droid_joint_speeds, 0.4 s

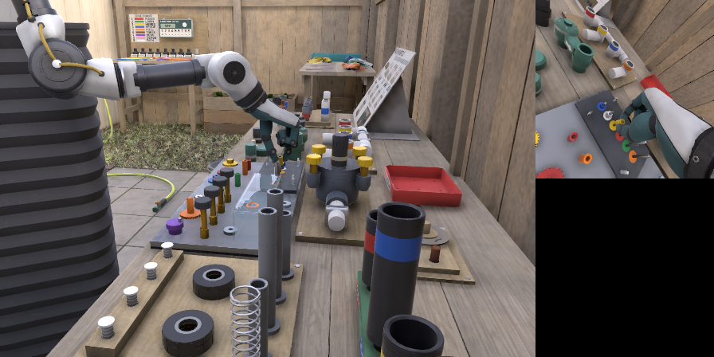R joints 8 17 86 16 -54 2, 505 -349 60, 6 0 -100, 100 -5 6, 0, tips 16 35 125, 16 58 126, 6 44 69, -10 41 61, -22 40 55. Torso joints 450. Base. Camera 127 -1180 326, 36 87 -33, 92 -39 0

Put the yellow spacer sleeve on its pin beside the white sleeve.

[0.01, -0.02, -0.12, 0.00, 0.10, -0.04, 1.00, 0.000, 0.000, 0.000, 0.000, 0.000, 0.000, 0.000, 0.000, 0.000, 0.000, 0.000, 0.000, 0.000, 0.000, 0.000, 0.000, 0.000, 0.000, 0.000]
